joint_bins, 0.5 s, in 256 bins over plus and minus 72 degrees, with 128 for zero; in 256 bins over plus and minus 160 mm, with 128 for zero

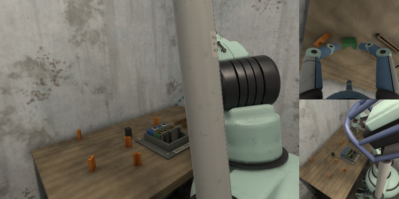R joints 43 60 51 6 64 -138, 476 -462 63, 0 0 -100, -5 100 0, 106, tips 0 -35 147, 31 18 146, -97 56 127. Torso joints 275. Base. Camera -226 421 397, 77 -59 -24, -62 -78 -6

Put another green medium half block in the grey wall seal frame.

128 129 128 128 126 128 188 128 130 128 126 127 128 128 128 128 128 128 128 128
